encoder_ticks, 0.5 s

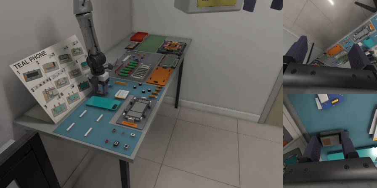R joints 48 91 -132 98 41 -9 83, 73 -598 826, 0 1 -100, 57 82 1, 48. L joints 99 8 -82 96 100 -99 90, 444 -66 1290, 0 0 -100, 0 -100 0, 94. Torso joints 491. Base. Camera 1007 -599 1413, -80 20 -56, 24 97 0
2597,3089,546,3167,2520,1942,2987,48,3170,2137,1121,3141,3181,926,3067,94,491,0,0,2048

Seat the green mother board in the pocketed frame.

2601,3078,536,3163,2461,1939,3053,34,3170,2138,1121,3141,3182,926,3067,94,491,0,0,2048
